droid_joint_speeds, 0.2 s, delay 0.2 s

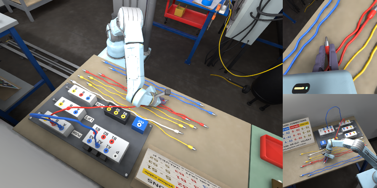R joints -45 46 -8 88 40 85 25, 395 488 14, -55 59 -60, 73 69 1, 12. Torso joints 413. Camera 833 500 665, -54 -17 -82, -43 90 9

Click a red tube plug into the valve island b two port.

[-0.03, -0.11, -0.06, -0.04, -0.14, 0.04, 0.11, 0.90, 0.001]
